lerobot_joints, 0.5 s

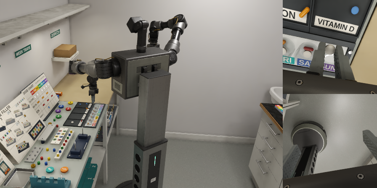R joints -35 136 29 103 -66 32 135, 484 -446 1287, 0 0 -100, 0 -100 0, 110. L joints 77 10 -104 71 -71 -7 22, 554 112 954, 0 0 -100, 78 -62 0, 17. Torso joints 924. Base. Camera -1284 973 1932, 73 -55 -41, -58 -81 5
{"right_j1.pos": -34.5, "right_j2.pos": 135.7, "right_j3.pos": 28.9, "right_j4.pos": 103.2, "right_j5.pos": -66.1, "right_j6.pos": 31.7, "right_j7.pos": 135.1, "right_grip.pos": 100, "left_j1.pos": 77.4, "left_j2.pos": 10.0, "left_j3.pos": -104.0, "left_j4.pos": 70.7, "left_j5.pos": -70.9, "left_j6.pos": -6.5, "left_j7.pos": 22.5, "left_grip.pos": 15, "t1.pos": 923.8, "forward.pos": 0.0, "left.pos": 0.0, "turn_left.pos": 0.0}

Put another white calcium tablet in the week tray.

{"right_j1.pos": -34.5, "right_j2.pos": 135.7, "right_j3.pos": 29.0, "right_j4.pos": 103.1, "right_j5.pos": -66.1, "right_j6.pos": 31.7, "right_j7.pos": 135.1, "right_grip.pos": 100, "left_j1.pos": 76.3, "left_j2.pos": 5.5, "left_j3.pos": -104.1, "left_j4.pos": 70.9, "left_j5.pos": -70.9, "left_j6.pos": -7.8, "left_j7.pos": 27.0, "left_grip.pos": 13, "t1.pos": 923.4, "forward.pos": 0.3, "left.pos": 0.0, "turn_left.pos": 0.0}
